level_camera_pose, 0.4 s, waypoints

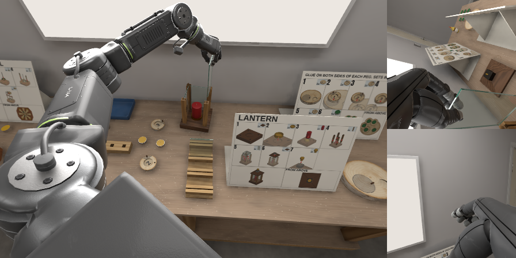R 453 -40 144, -31 62 72, 73 -33 60, 81, tips 13 -10 103, 18 89 104, 3 89 105, -11 90 102, -24 88 86. L 66 367 623, 12 92 38, -98 5 20, 0, tips 13 -33 105, 21 -44 106, 6 -45 105, -8 -35 48, -18 -35 44. Base. Head 39 51. Camera 705, 0 78 63, 100 0 0
R613490286469562572573467560081t500500500i500500500m500500500r500500500l500500500 L517592406512592538402505520000t500500500i500500500m500500500r500500500l500500500 B500500500 E500500

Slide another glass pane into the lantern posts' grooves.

L516594405510590542402502518000t501490497i499505498m499505497
